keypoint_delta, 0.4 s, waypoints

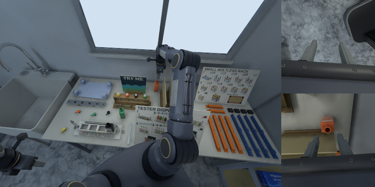R 144 610 661, 0 100 0, 5 0 100, 42. L -501 616 50, 0 100 0, 100 0 -9, 50. Base. Head -25 52. Camera 799, 0 79 61, 100 0 0

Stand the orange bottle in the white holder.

R501575498505500499494500500 L500500500 B500500500 E501500
